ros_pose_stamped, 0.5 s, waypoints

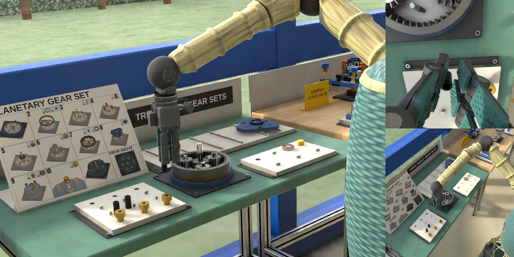R 729 -20 117, 1 0 -100, -82 58 0, 15. Camera -224 1076 615, 59 -75 -28, -79 -61 -6
pose: {position: {x: 0.7285, y: -0.0198, z: 0.1170}, orientation: {x: -0.460, y: 0.888, z: 0.000, w: 0.003}}
gripper: {position: 0.0148}

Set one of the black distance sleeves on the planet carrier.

pose: {position: {x: 0.7397, y: -0.1222, z: 0.1436}, orientation: {x: -0.601, y: 0.799, z: 0.000, w: 0.001}}
gripper: {position: 0.0078}
